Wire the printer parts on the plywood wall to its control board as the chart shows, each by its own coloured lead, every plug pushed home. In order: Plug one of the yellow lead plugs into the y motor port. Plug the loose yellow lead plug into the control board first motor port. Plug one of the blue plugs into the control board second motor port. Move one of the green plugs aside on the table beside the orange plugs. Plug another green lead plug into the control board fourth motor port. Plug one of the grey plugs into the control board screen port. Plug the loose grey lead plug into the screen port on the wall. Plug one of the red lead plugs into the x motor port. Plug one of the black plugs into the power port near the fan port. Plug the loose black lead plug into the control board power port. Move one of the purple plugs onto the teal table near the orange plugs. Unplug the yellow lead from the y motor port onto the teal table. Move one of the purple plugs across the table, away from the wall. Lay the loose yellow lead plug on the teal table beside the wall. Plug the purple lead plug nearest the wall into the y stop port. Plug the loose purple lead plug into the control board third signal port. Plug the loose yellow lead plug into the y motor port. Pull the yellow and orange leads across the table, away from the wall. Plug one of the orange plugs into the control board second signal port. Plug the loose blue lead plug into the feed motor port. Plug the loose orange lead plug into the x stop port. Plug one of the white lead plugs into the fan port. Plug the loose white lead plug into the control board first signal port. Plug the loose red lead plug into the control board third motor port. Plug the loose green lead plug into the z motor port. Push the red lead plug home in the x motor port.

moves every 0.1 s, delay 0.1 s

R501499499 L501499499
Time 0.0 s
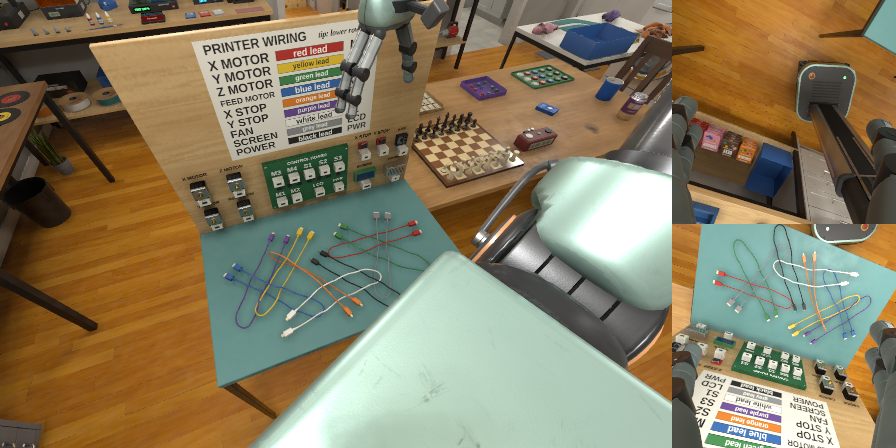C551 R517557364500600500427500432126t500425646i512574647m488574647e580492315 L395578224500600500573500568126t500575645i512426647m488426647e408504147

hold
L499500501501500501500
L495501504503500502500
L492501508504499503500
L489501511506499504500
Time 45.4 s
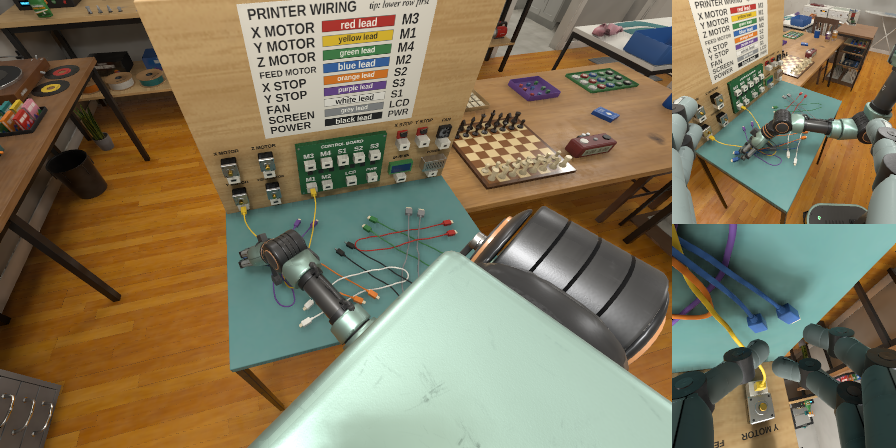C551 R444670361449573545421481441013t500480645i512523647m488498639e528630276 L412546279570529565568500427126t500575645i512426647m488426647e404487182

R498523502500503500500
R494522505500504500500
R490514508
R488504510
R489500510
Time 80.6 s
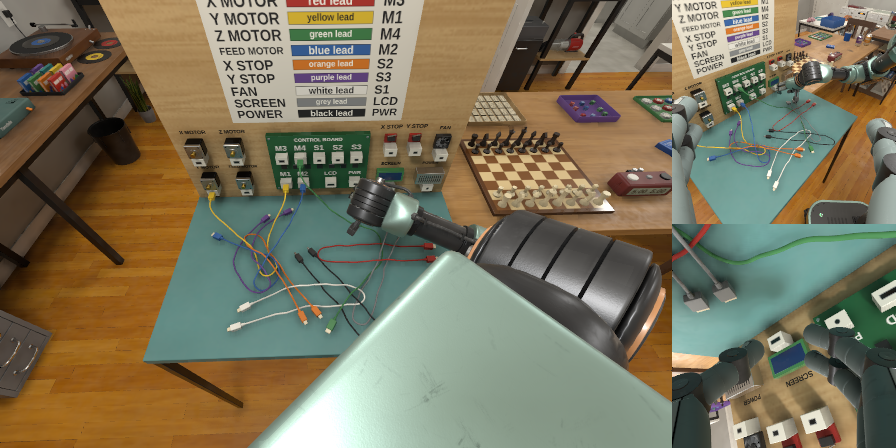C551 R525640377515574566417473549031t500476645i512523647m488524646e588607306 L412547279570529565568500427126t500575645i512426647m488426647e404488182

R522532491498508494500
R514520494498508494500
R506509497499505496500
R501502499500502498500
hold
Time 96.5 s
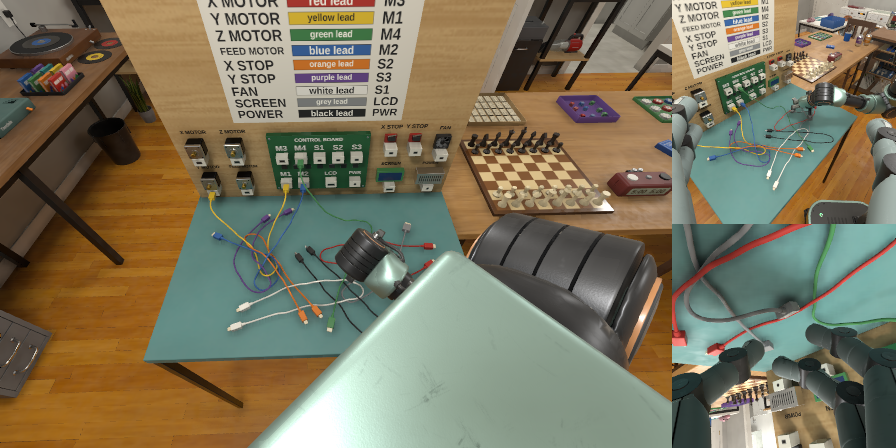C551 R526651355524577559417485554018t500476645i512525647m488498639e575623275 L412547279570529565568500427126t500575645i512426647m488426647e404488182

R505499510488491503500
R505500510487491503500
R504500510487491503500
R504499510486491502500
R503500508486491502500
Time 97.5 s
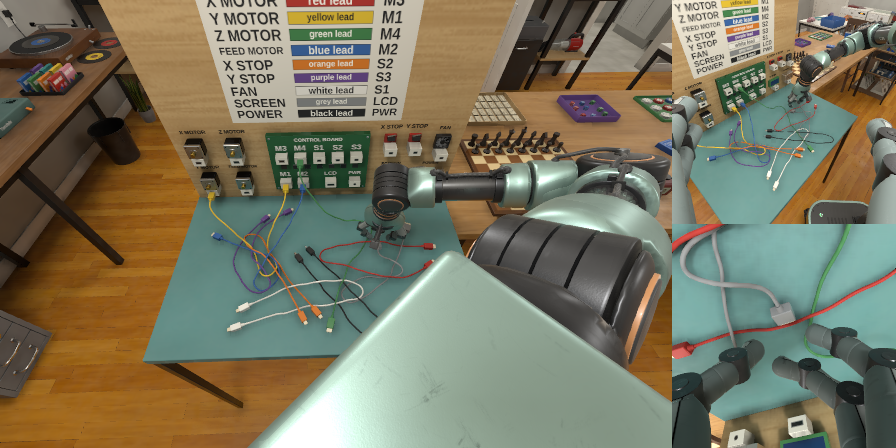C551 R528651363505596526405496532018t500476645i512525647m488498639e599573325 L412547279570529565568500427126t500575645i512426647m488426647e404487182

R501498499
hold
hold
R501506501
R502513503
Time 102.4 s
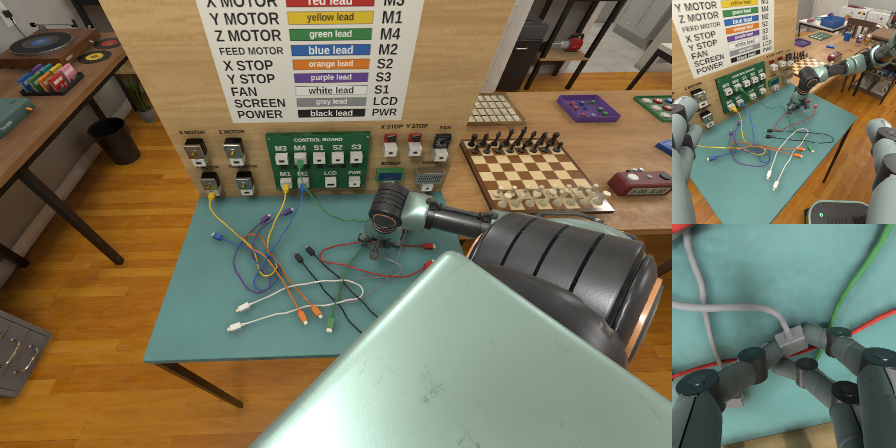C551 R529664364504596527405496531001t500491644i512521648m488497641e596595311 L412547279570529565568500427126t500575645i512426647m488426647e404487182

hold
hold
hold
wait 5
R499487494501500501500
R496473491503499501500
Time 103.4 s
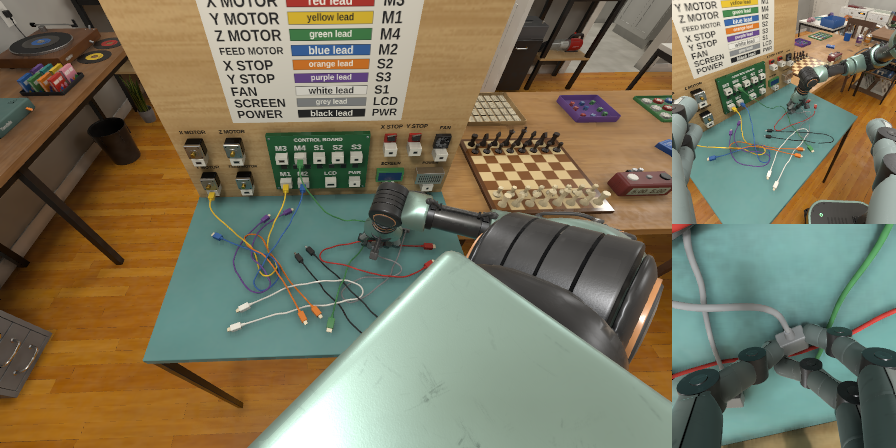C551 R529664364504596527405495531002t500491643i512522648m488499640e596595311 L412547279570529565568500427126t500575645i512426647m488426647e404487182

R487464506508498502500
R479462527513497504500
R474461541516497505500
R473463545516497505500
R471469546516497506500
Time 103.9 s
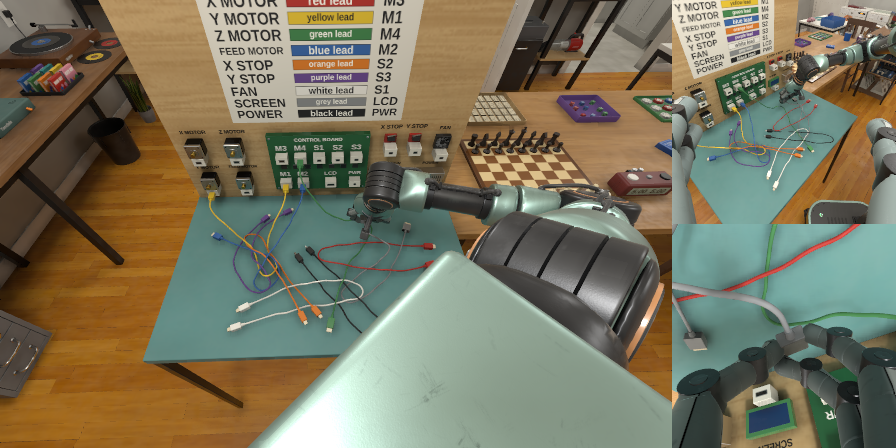C551 R520645375497589545404484525002t500491643i512522648m488499640e596587319 L412547279570529565568500427126t500575645i512426647m488426647e404487182

R469477544516496506500
R470498533512497505500
R471518522508498503500
R474527513
R478526508
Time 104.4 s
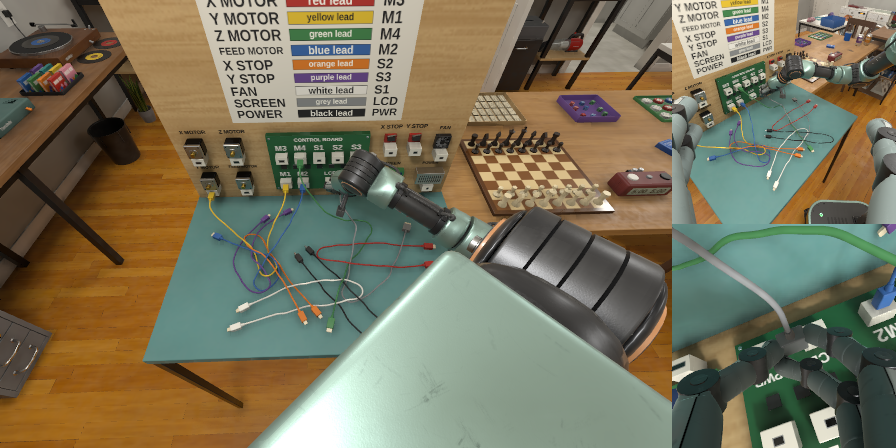C551 R504643394488578561405473516002t500491643i512522648m488499640e577610314 L412547279570529565568500427126t500575645i512426647m488426647e404487182

R487516504
R495506500501500501500
R500501499
hold
hold
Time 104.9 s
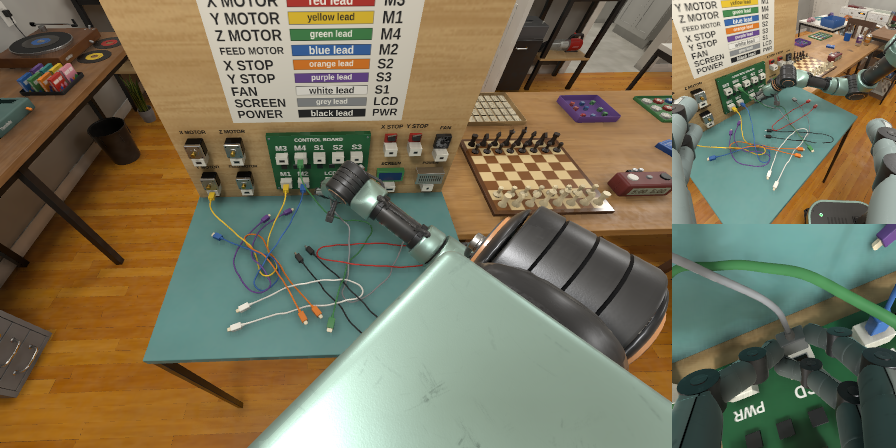C551 R499649396487577562405472515002t500491643i512522648m488499640e566618309 L412547279570529565568500427126t500575645i512426647m488426647e404487182

R501497502501500500500
R502496505502501500500
R502496507502501500500
R501498507
R501498506501500500500
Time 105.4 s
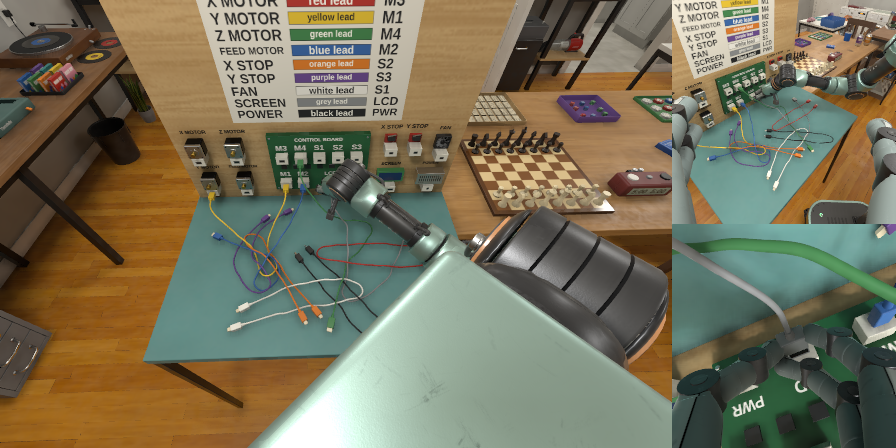C551 R500648398488576564405472516002t500491643i512522648m488499640e566618310 L412547279570529565568500427126t500575645i512426647m488426647e404487182

R501499505
R500499505
R500499505
R500499505
R501500506
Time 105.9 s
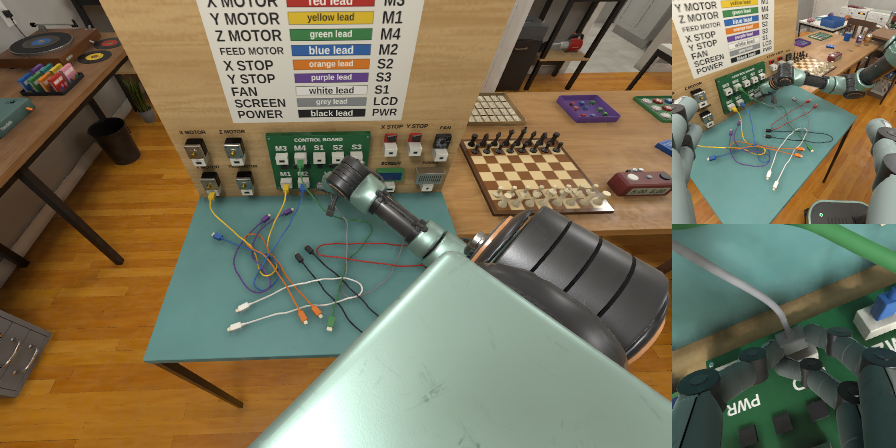C551 R499648401488576564405472515002t500491643i512522648m488499640e565618311 L412547279570529565568500427126t500575645i512426647m488426647e404488182

R501501508
R501501510
R501501511
R501501511
R501500508
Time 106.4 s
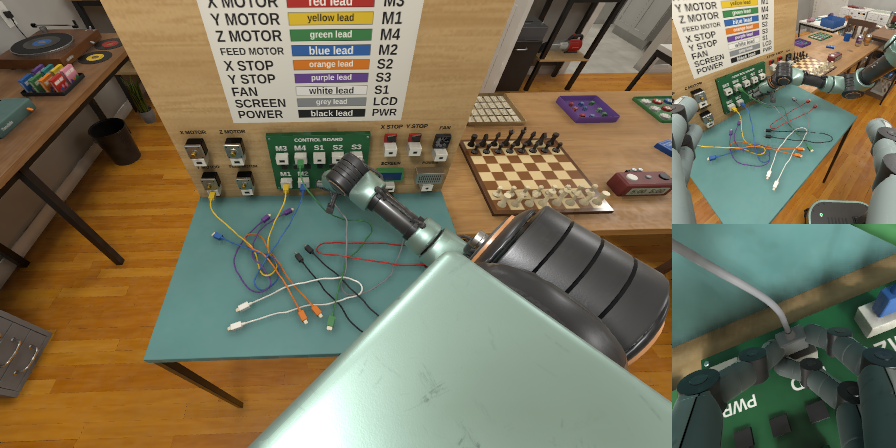C551 R499648403488576564405472515002t500492643i512522648m488499640e564617313 L411547279570529565568500427126t500575645i512426647m488426647e404488183

R501500507
R501500504
R501499501
R501499501
hold
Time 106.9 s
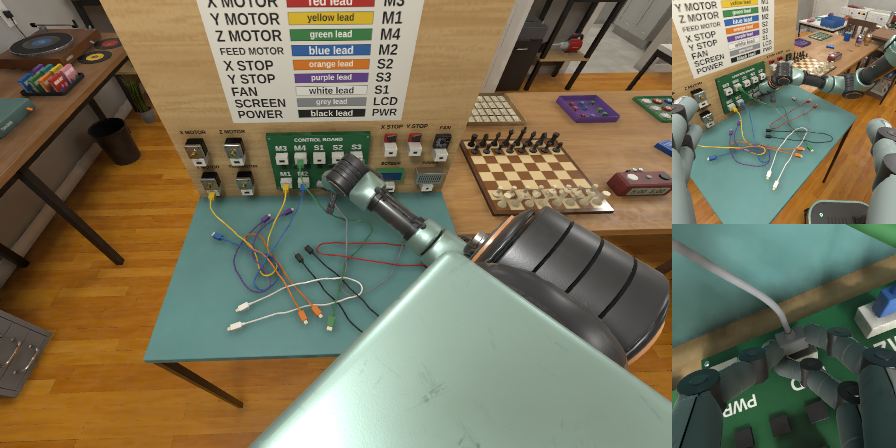C551 R499648403488576564405472515002t500492643i512522648m488499640e564617312 L412547279570529565568500427126t500575645i512426647m488426647e404487182

R501499501
hold
Rt500500498i500498499
Rt500485499i500511500
Rt500487498i500514500
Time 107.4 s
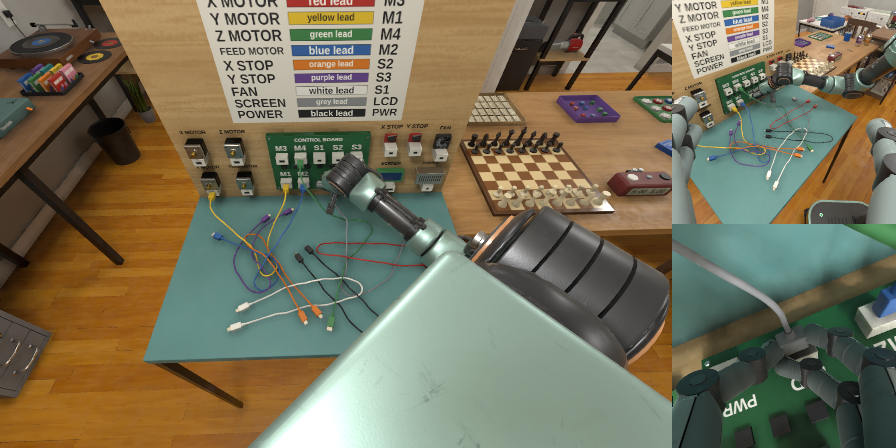C551 R499648403488576564405472515004t500490643i512523648m488499640e564617312 L412547279570529565568500427126t500575645i512426647m488426647e404487182

Rt500485499i500514499
Rt500494502i500503500
Rt500499503i500496499
Rt500502503i500493500
hold
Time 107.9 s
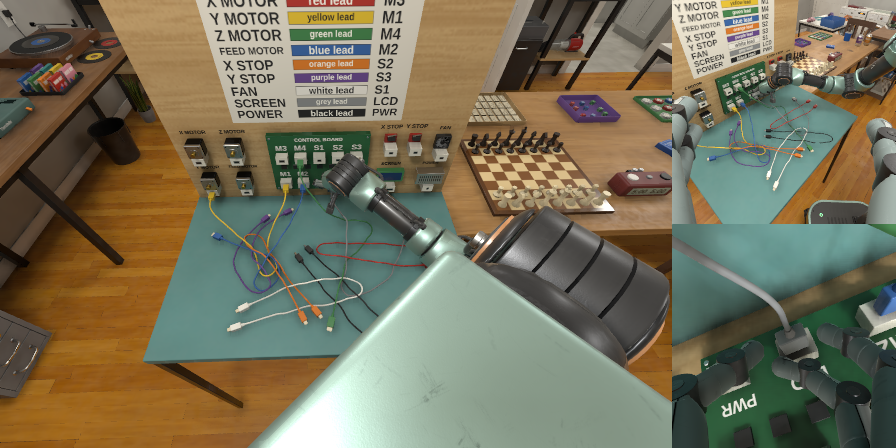C551 R499648403488575565405472515022t500476644i512532647m488498639e564617312 L412547279570529565568500427126t500575645i512426647m488426647e404487182

Rt500501501i500497500
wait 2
R501499499
hold
R501497498
R502489491
R505478483
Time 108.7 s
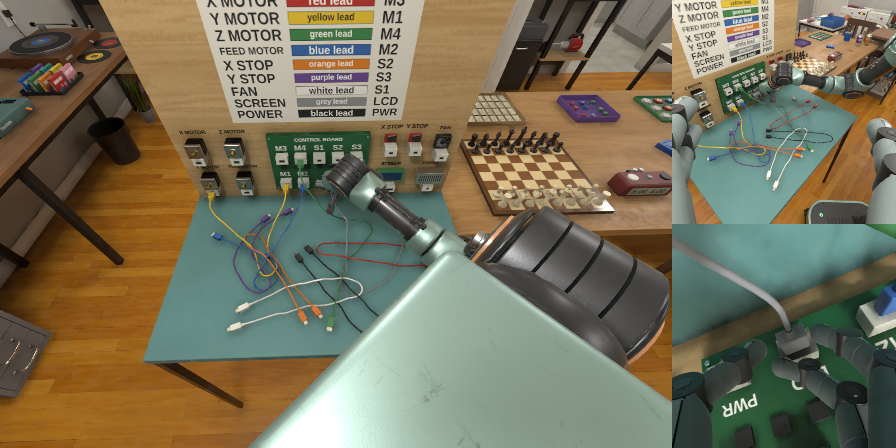C551 R499648403488575564405472515018t500478645i512529647m488498639e564617312 L412547279570529565568500427126t500575645i512426647m488426647e404487182

R510468473500501500500
R517466466500503499500
R531482466500507498500
R544503470501510497500
R550519475501511496500
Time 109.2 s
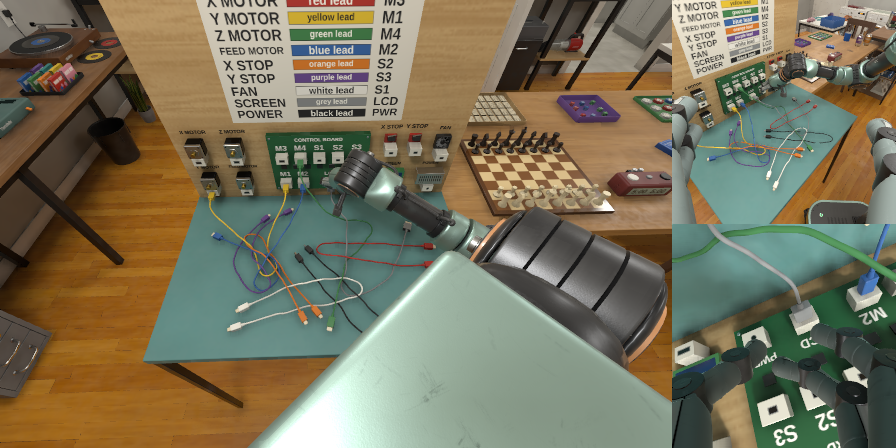C551 R507635389492575565406473520018t500478645i512529647m488498639e580609313 L412547279570529565568500427126t500575645i512426647m488426647e404488182

R552525477500510496500
R550526479500510497500
R549526479500511497500
R549526479500512496500
R545522481500512495500
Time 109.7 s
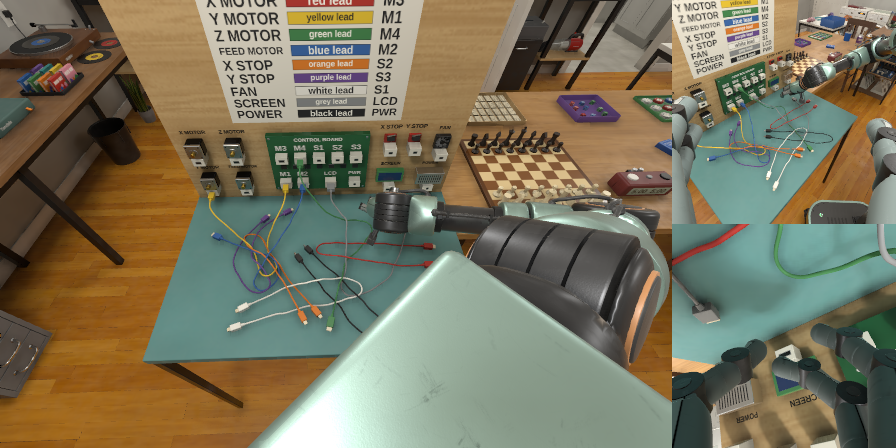C551 R533648377509574566410478537018t500478645i512529647m488498639e601585314 L412547279570529565568500427126t500575645i512426647m488426647e404488182

R533516486500511496500
R518508492500510497500
R506502497499506498500
hold
R500499499
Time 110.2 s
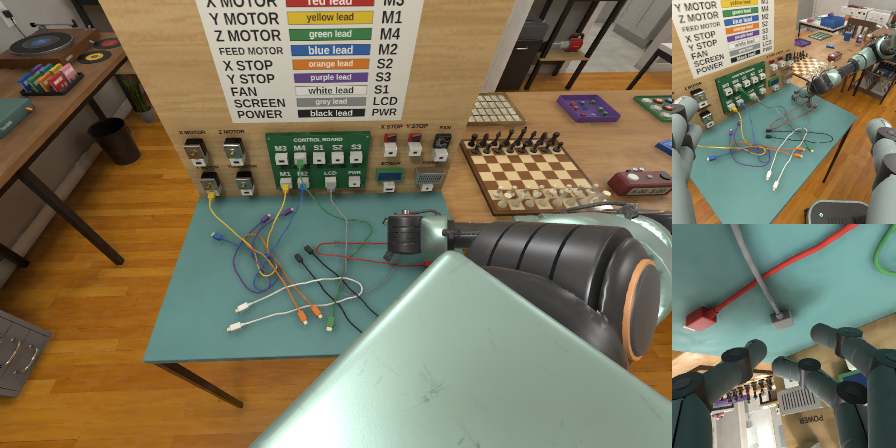C551 R547655371525574563416483552018t500478645i512529647m488498639e603585310 L412547279570529565568500427126t500575645i512426647m488426647e404487182

hold
R501500500
R505504504
R509508509501501500500
R510512512
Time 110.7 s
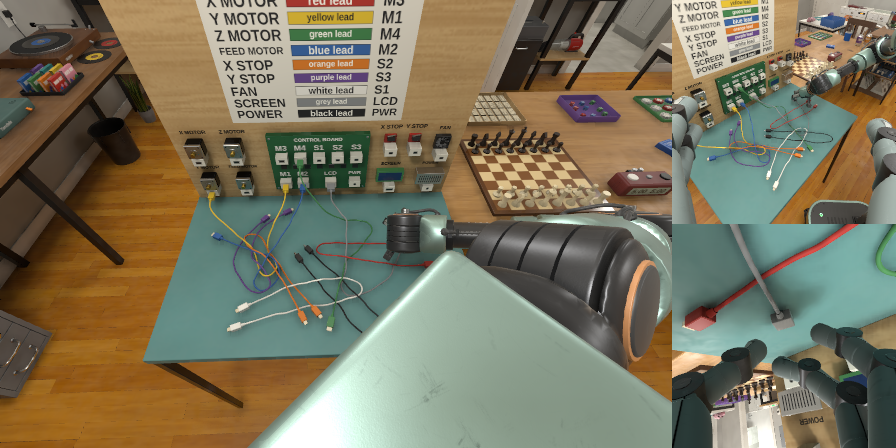C551 R548656372525574563416484552018t500478645i512529647m488498639e603586309 L412547279570529565568500427126t500575645i512426647m488426647e404487182

R509514514501501500500
R507514512
R505513508
R503511504
R501508502
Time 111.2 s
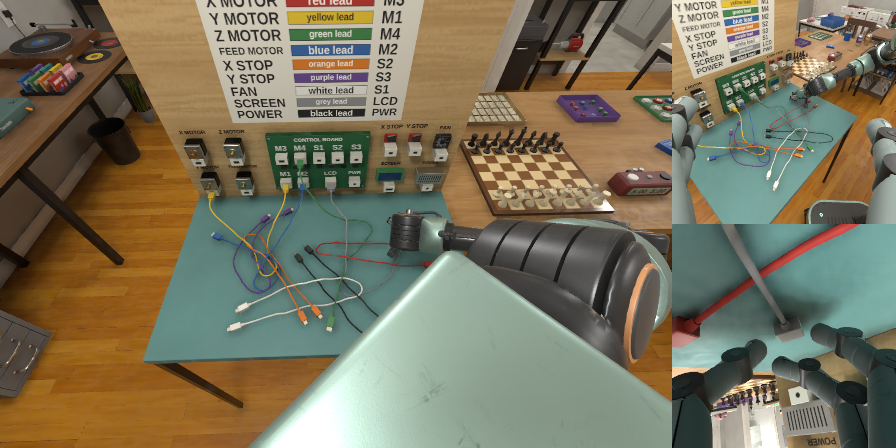C551 R552663378526573563417484553018t500478645i512529647m488498639e602592305 L412547279570529565568500427126t500575645i512426647m488426647e404487182

hold
hold
R501501499500501501500t500499501
hold
Rt500498501
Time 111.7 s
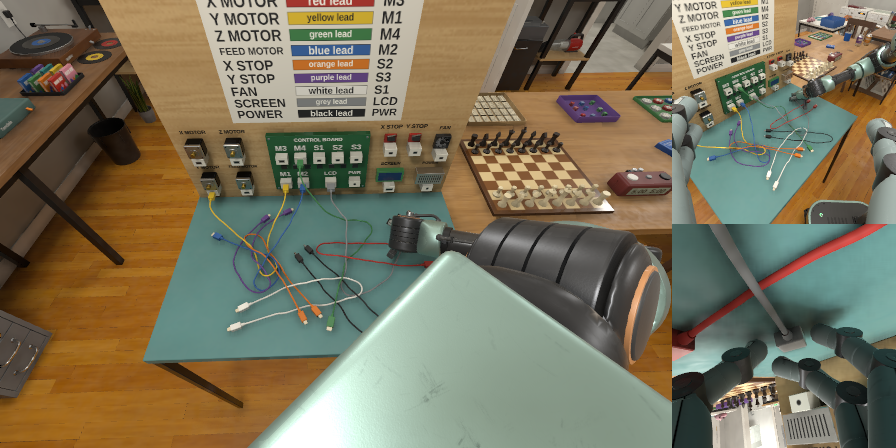C551 R552666379526573563417484554018t500478645i512529647m488498639e601595304 L412547279570529565568500427126t500575645i512426647m488426647e404487182

Rt500504500i500495499m500509507
R500501500t500505500i500494499
Ri500494500m500507506
R500500500t500505500i500495500m500501502
Rt500505500i500495500
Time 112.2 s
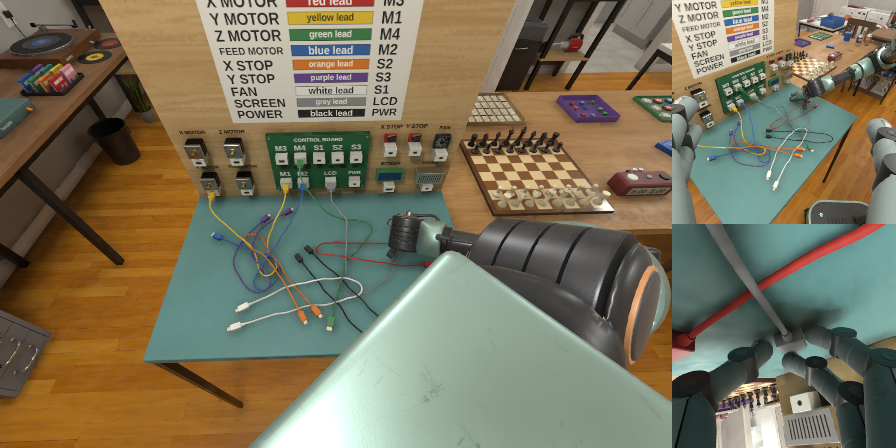C551 R552666379526573563417483554014t500483645i512523646m488506646e600595304 L411547279570529565568500427126t500575645i512426647m488426647e404487182

Rt500505500i500495500
Rt500505500i500495500
Rt500501500i500499500
Rt500511495i500490497m500492497
Rt500521488i500481492m500484491
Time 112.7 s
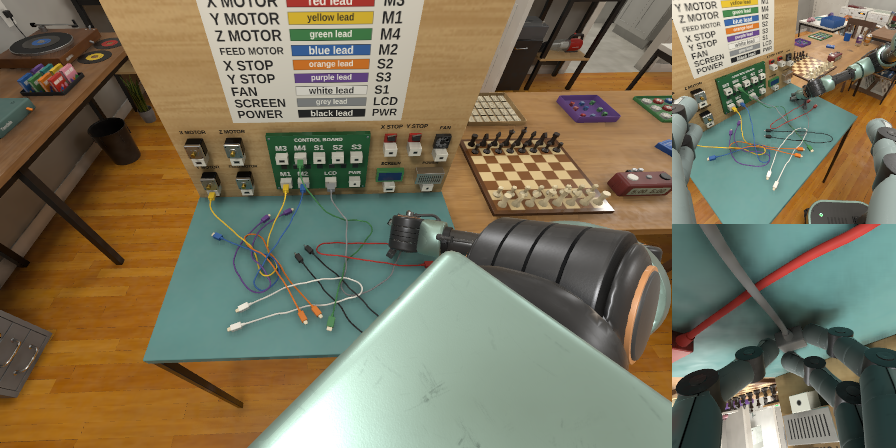C551 R552665379526573563418483554009t500487646i512522647m488505646e601594304 L412547279570529565568500427126t500575645i512426647m488426647e404487182

Rt500528482i500473488m500479487
Rt500525485m500483490
Ri500472489m500501497
hold
Ri500471488m500501497
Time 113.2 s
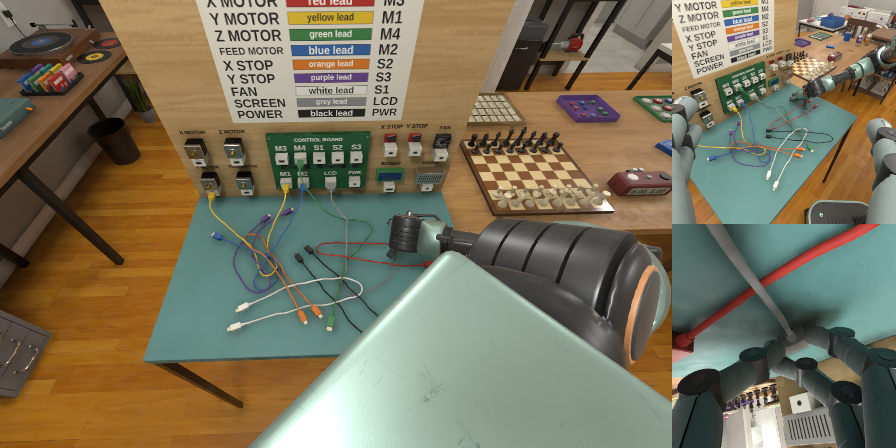C551 R552666379526573563418483554001t500493643i512523647m488498642e601595304 L412547279570529565568500427126t500575645i512426647m488426647e404487182

Rt500522487
Rt500521487
hold
hold
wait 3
R501490500
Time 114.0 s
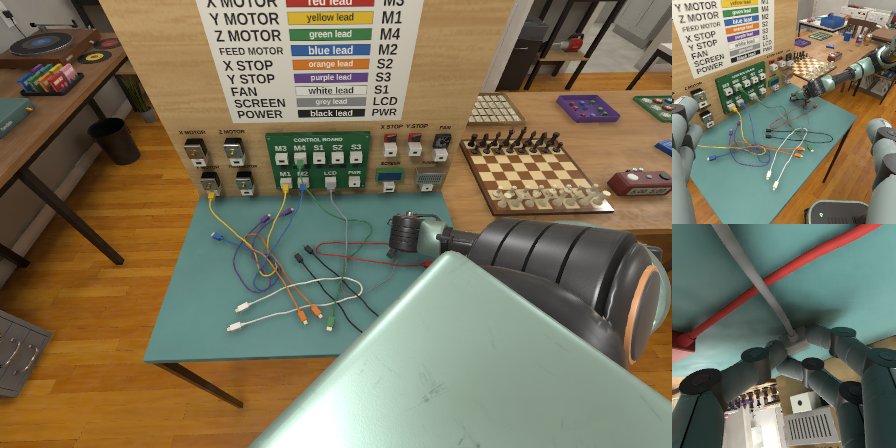C551 R552666379526573563418483554001t500494642i512524647m488501641e601594304 L411547279570529565568500427126t500575645i512426647m488426647e404487182

R499481501
R491476505
R484478509
R481484511
R482491510
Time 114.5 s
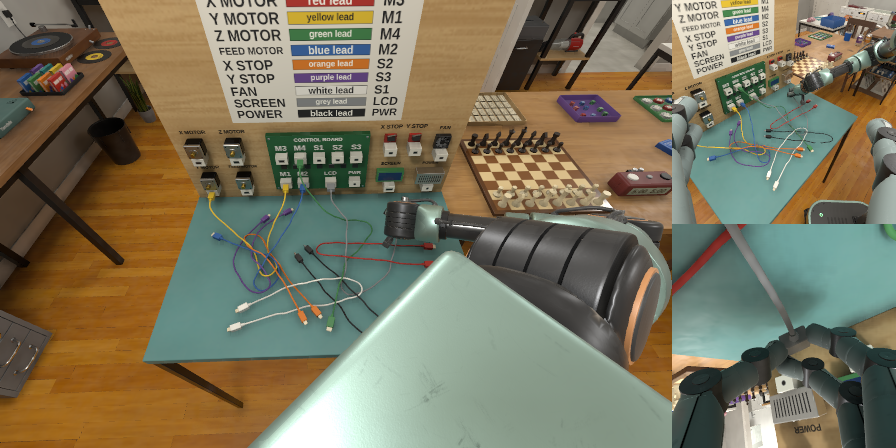C551 R548657382526573563418483554001t500494642i512524647m488501641e601589310 L412547279570529565568500427126t500575645i512426647m488426647e404487182

R488495506
hold
hold
hold
B500501499
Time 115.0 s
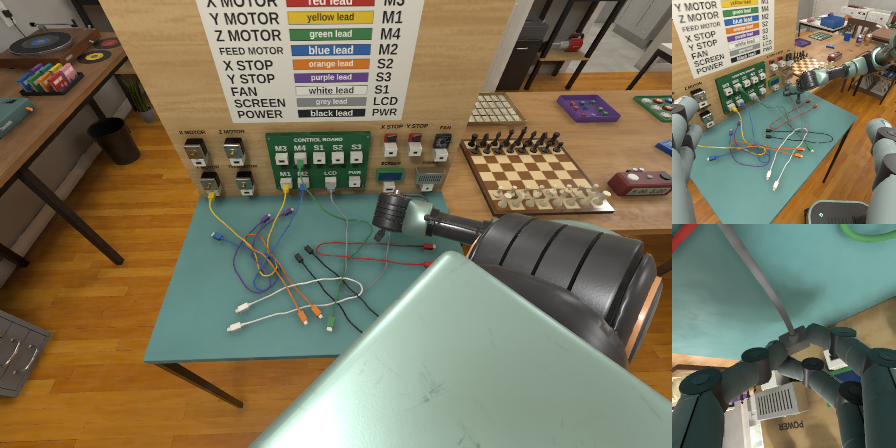C551 R544655384526573563418483554001t500494642i512524647m488501641e596597309 L412547279570529565568500427126t500575645i512426647m488426647e404487182

B503506492
B509515477
B517527461
B523536448
B527543437
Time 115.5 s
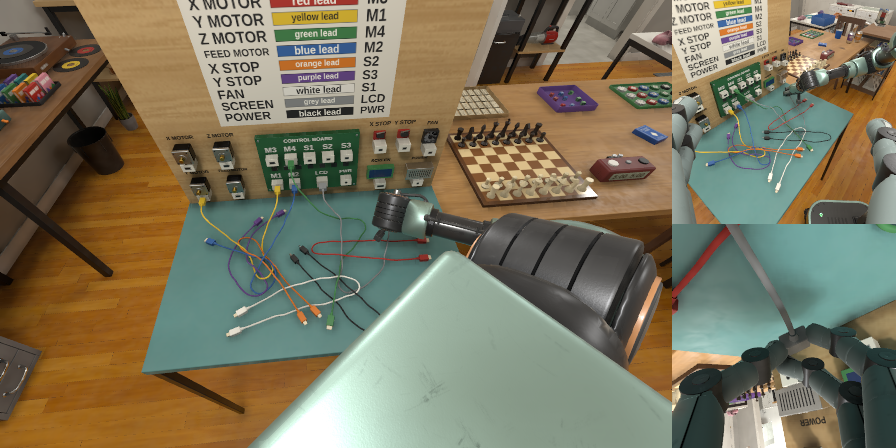C551 R543655384526573563418483554001t500494642i512524647m488501641e594597310 L411546279570530565568500427126t500575645i512426647m488426647e405488180

B530547429
B530548429
B530547430
B527541439
B523535447
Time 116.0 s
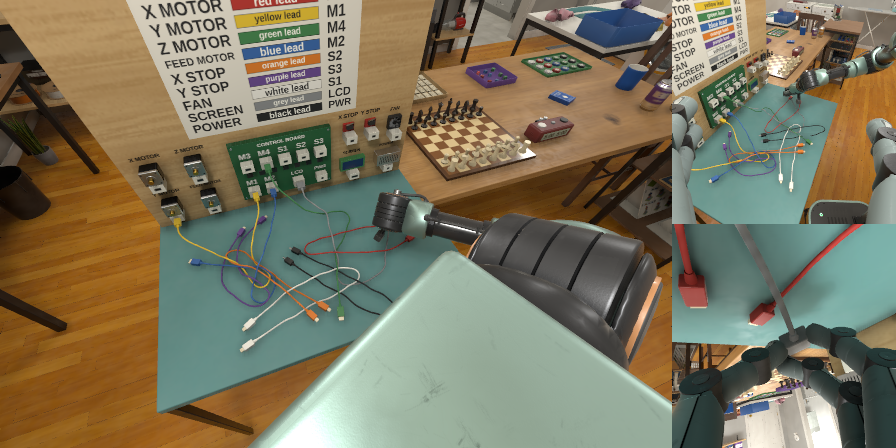C551 R544655385526573563418483554001t500494642i512524647m488501641e597597312 L412547279570529565568500427126t500575645i512426647m488426647e408487181

B516526461
B509514478
hold
hold
hold
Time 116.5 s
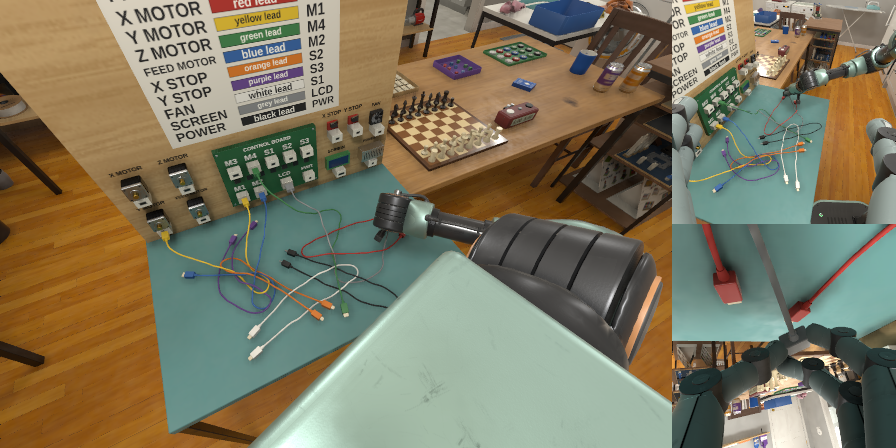C551 R545655384526573563418483554001t500494642i512524647m488501641e598596309 L412547279570529565568500427126t500575645i512426647m488426647e405487182

hold
R498499499
hold
hold
hold
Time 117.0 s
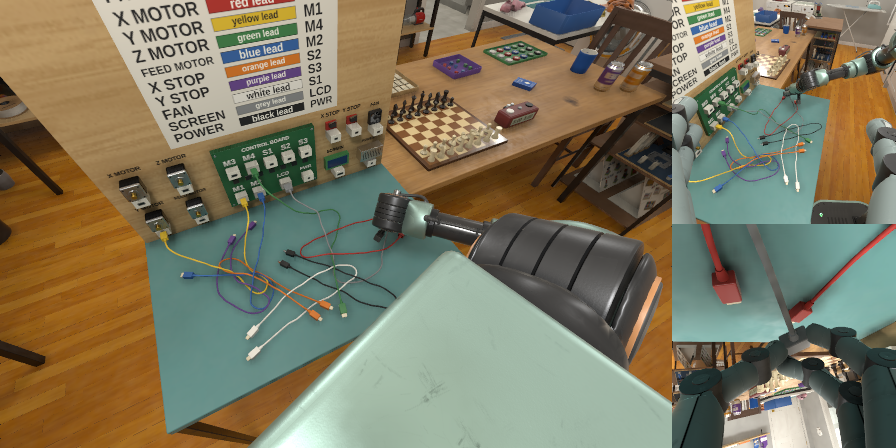C551 R544655384526573563418483554001t500494642i512524647m488501641e596597308 L412547279570529565568500427126t500575645i512426647m488426647e404487182

hold
hold
hold
R498499501501494501500
R495499505502486503500
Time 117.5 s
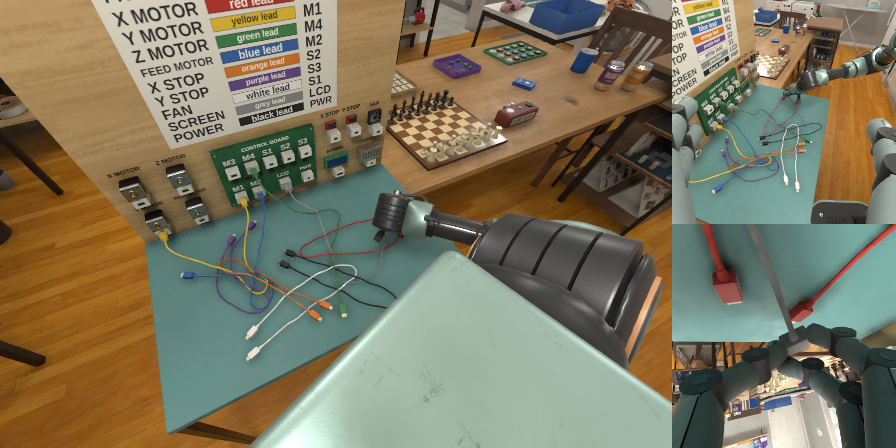C551 R544655384526573563417483553001t500494642i512524647m488501641e596597308 L412547279570529565568500427126t500575645i512426647m488426647e404487182

R483499515502477505500
R469499526502470506500
R460499534502469506500
R457499537501469506500
R461498534501472506500
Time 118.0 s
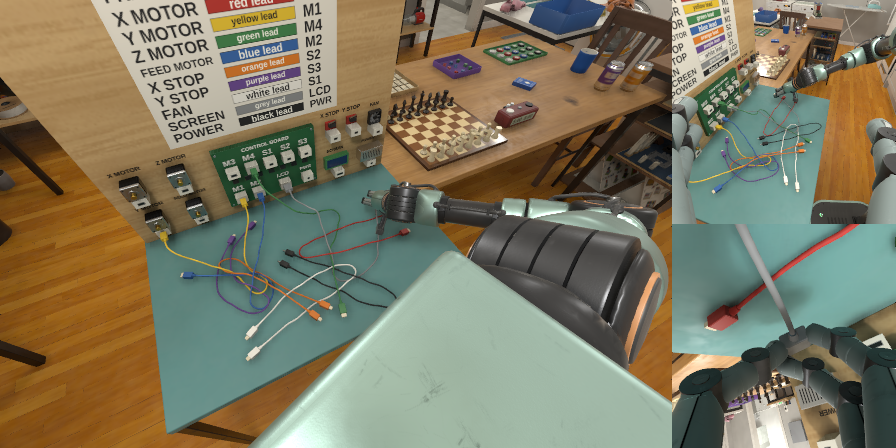C551 R529656397488572569404474511001t500494642i512524647m488501641e599587315 L412547279570529565568500427126t500575645i512426647m488426647e404487182

R468498530500476506500
R475498527500479505500
R480497525500483504500
R485498522501489503500
R488498520501494502500
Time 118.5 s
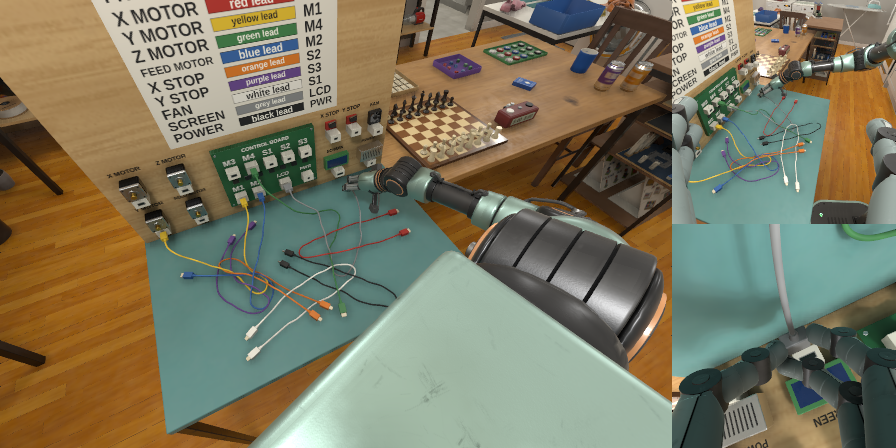C551 R514655412458569558409466475001t500494642i512524647m488501641e590596318 L412547279570529565568500427126t500575645i512426647m488426647e404487182

R493499512
R497498504
R500499499500500500500
hold
hold
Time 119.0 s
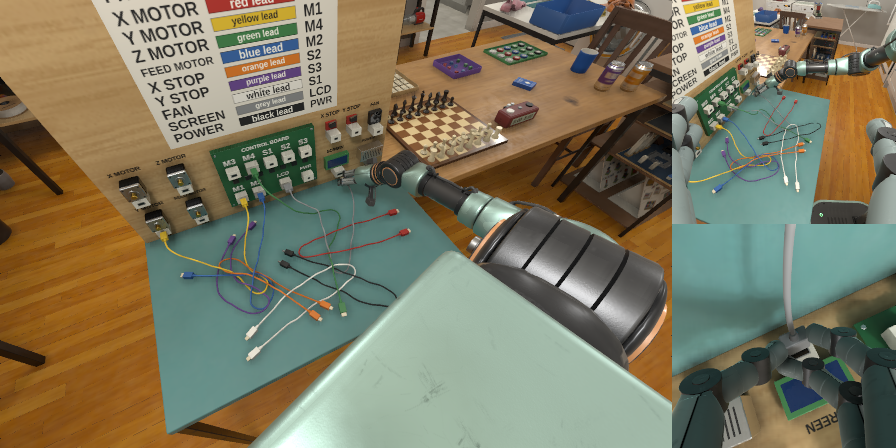C551 R511655416455569557411465472001t500494642i512524647m488501641e584600320 L412547279570529565568500427126t500575645i512426647m488426647e404487181

R499498502500499500500
R497497505499499501500
R496497507499499501500
R497498506
R498498505
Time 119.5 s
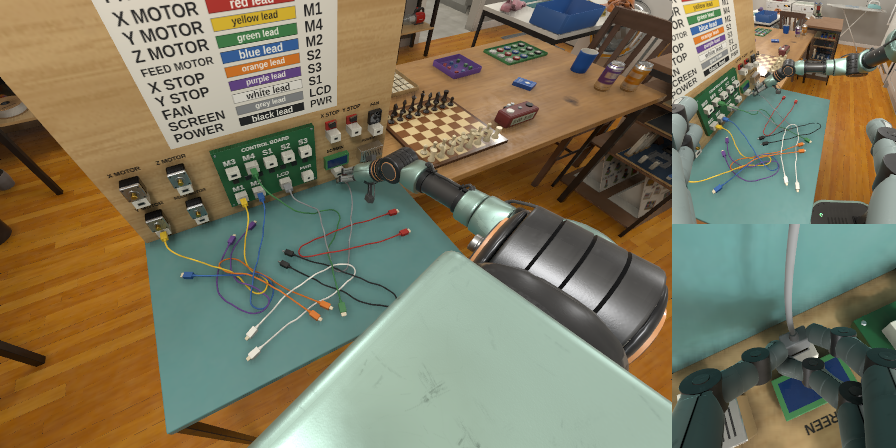C551 R510655419454569556411464471001t500494642i512524647m488501641e582601321 L412547279570529565568500427126t500575645i512426647m488426647e404487182

R498499504
R498499504
R498499504
R498499504
R497499506
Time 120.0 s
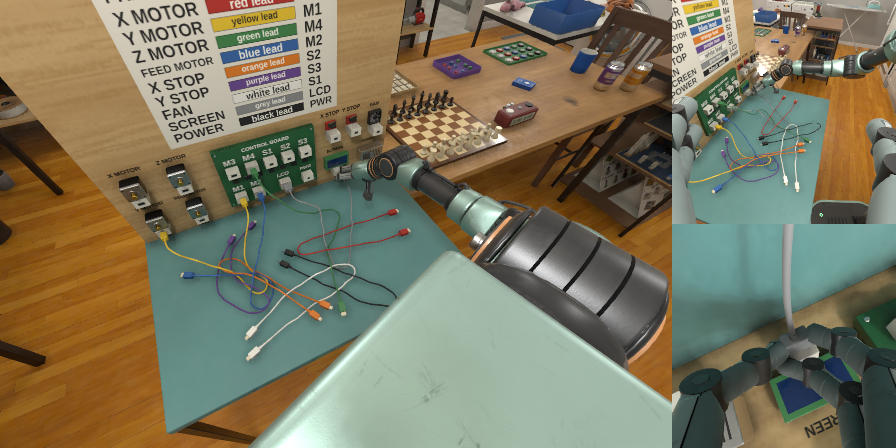C551 R509655421454569555411464471001t500495642i512525647m488501641e578603322 L412546279570529565568500427126t500575645i512426647m488426647e404488182

R496499507
R496500508
R496500509
R496500509
R496499507
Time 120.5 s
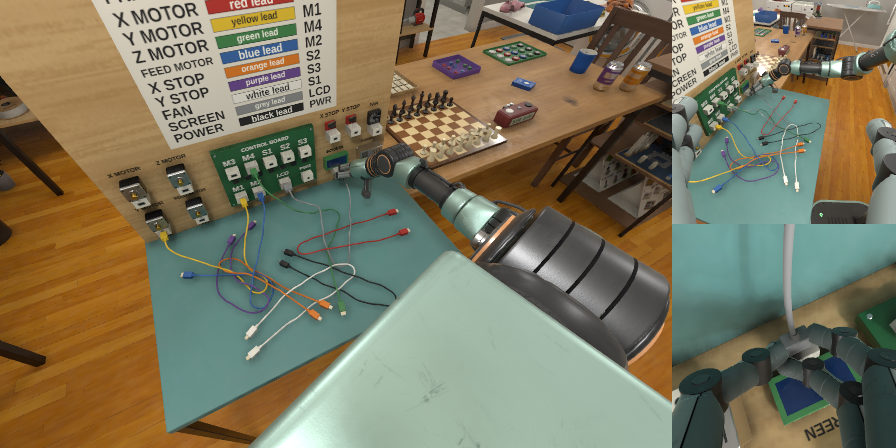C551 R508655423454569555411464471001t500495641i512525647m488501641e575604324 L411547279570529565568500427126t500575645i512426647m488426647e403488183

hold
R498499503
R499499500
hold
R499499501
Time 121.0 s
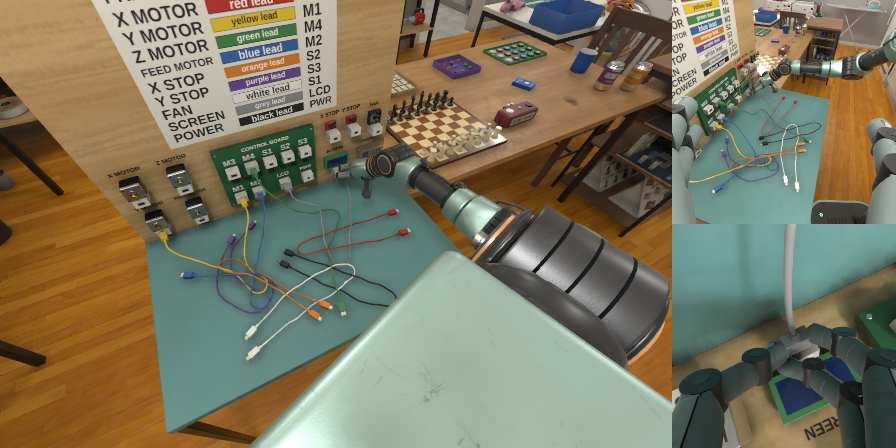C551 R508655423454569555411464471001t500495641i512525647m488501641e576604323 L411547279570529565568500427126t500575645i512426647m488426647e404487182

hold
hold
Rt500503497i500493498
Rt500493500i500507500
Rt500490500i500510500
Rt500490500i500511500
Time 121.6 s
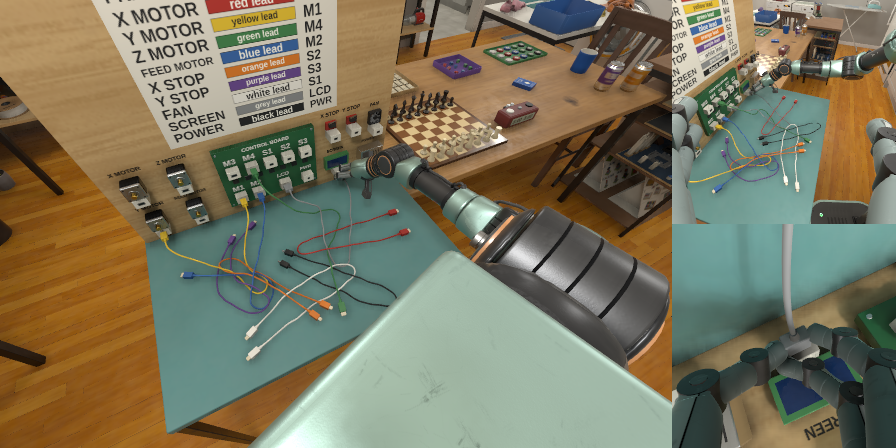C551 R508655423454569555411464471003t500493641i512526647m488500640e576604323 L412547279570529565568500427126t500575645i512426647m488426647e404487182

Rt500497502i500504500
Rt500502502i500497500m500499500
Ri500495500
Rt500501502
Ri500498499
